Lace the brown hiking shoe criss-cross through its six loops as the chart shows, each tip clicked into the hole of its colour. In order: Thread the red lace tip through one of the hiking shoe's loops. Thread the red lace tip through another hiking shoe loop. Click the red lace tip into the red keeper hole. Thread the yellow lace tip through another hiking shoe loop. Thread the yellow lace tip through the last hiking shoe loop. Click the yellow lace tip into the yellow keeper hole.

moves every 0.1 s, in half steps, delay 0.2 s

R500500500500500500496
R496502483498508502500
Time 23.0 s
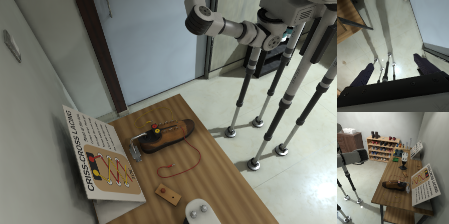C552 R523661546496600501478498598110e520615456

R492506458495520503490
R488508430493534505500
R483510409491546505484
R480512396487552504500
R481512394485554506494
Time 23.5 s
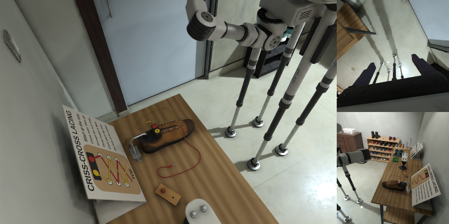C552 R522662538493600499492501600100e521617449

R481512394485554506500e545516411
R481512392485554504494e563496410
R481512392484554502500e569498413
R481512392482552501494e576494420
R479512394482552501500e575506426
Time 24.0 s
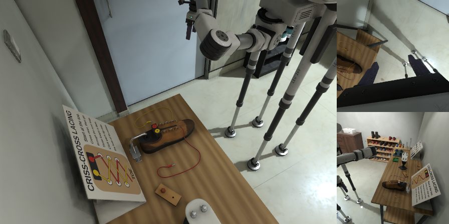C552 R516666507485599492545514588082e532622425

R481512394482552501493e583504431
R481512394480554499500e586504435
R479512392478554499494e585510441
R479512394480552499500e584516449
R481512394478550499494
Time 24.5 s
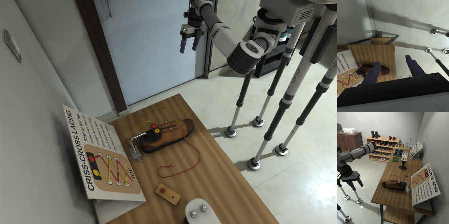C552 R510669478478596484581527553063e553623405

R481510394476552497500
R481510394477552495494
R481512394477550495500
R481512394474550496494
R479510394475550494500
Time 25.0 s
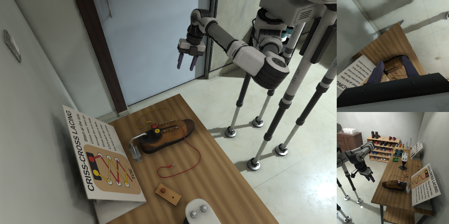C552 R505672452472593478595531509051e575630393

R479510394475550494493
R481510394473548492500
R481512394471548492494
R481510394471548492500
R481510394471548492494e543516498
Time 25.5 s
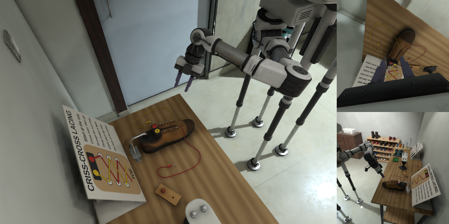C552 R499676420465589470587520455032e593636388

R480510396471546490500
R480512398471544490500
R484508415475536492500
R488506440481526493500
R493502467488516496500
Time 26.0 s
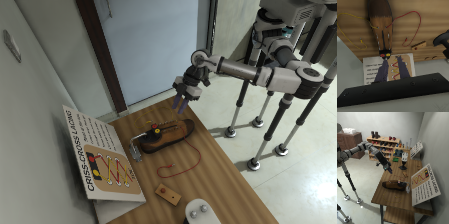C552 R494679392458584464561497421026e604639388

R496502487496506499497
R498500498
R500500500500500500500
hold
hold
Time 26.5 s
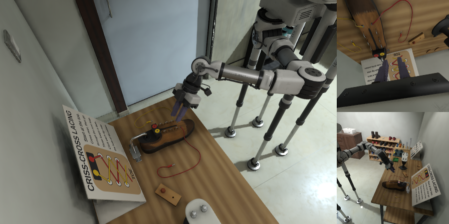C552 R492679386456582463553490416023e606639388

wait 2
R494516485505500495500
R489534466512500488500
R483550447519498482500
R483560435521498479500
R480564430521498477500e442534498
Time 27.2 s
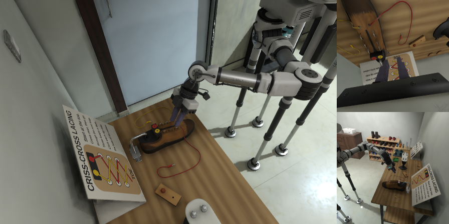C552 R491683382460585466552491415023e604640388

R480566430521498477500
R479566432521498477500
R483566437519498478500
R485568451515498482500
R487568464510498487500
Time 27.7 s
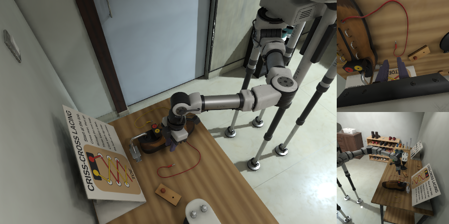C552 R485702363482597487552498415023e587647388

R489568478505500495500
R492564489
R495554495
R494540497
R496522497
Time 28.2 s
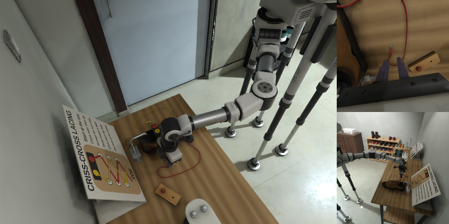C552 R483720356490599494553500415023e574656391

hold
hold
R500500500
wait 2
R500512500
R500524500500502500500
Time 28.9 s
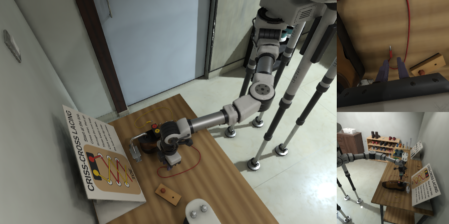C552 R482724356489599493553500415023e573658391

R498528500
R498522500
hold
R500502502
R500502502500500500477
